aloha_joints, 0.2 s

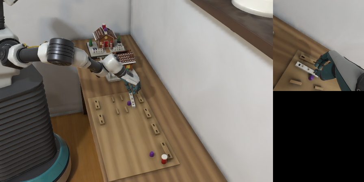R joints -23 121 111 50 -38 97, 548 -459 88, 1 0 -100, 86 -51 1, 4, tips 15 39 124, 24 59 125, 6 57 125, -10 40 64, -22 39 58. Torso joints 185. Base. Camera -146 -1366 955, 50 62 -60, 80 -61 3
[-0.396, 2.103, 1.938, 0.871, -0.657, 1.700, 0.04, 0.015, 0.039, 0.124, 0.024, 0.059, 0.125, 0.006, 0.057, 0.125, -0.010, 0.040, 0.064, -0.022, 0.039, 0.058, 0.185, 0.000, 0.000, 0.000]

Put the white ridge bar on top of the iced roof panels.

[-0.397, 2.107, 1.938, 0.876, -0.662, 1.705, 0.00, 0.015, 0.043, 0.124, 0.024, 0.054, 0.125, 0.006, 0.052, 0.125, -0.010, 0.040, 0.066, -0.021, 0.039, 0.060, 0.185, 0.000, 0.000, 0.000]
